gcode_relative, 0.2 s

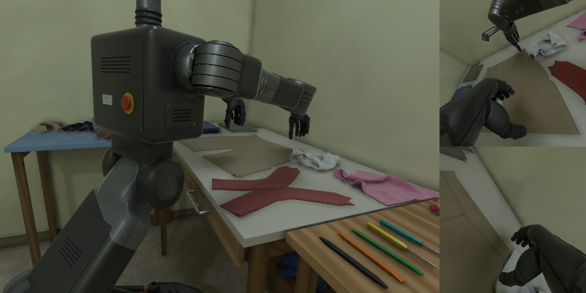R 725 -109 894, 0 0 -100, 100 5 0, 72, tips 15 3 124, 21 91 126, 4 90 125, -12 91 122, -28 93 108. L 368 -20 976, 0 0 -100, -100 -4 0, 72, tips 15 -3 125, 21 -91 126, 4 -90 125, -12 -91 122, -28 -93 108. Base. Camera -384 -586 1139, 74 62 -26, 65 -76 4

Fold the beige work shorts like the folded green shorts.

T1 G91 G1 X3.6 Y0.8 Z-8.0 A0.0 B0.0 C0.0 S72.4
T2 G91 G1 X-9.4 Y-25.6 Z-18.1 A0.2 B-0.1 C-3.8 S73.0
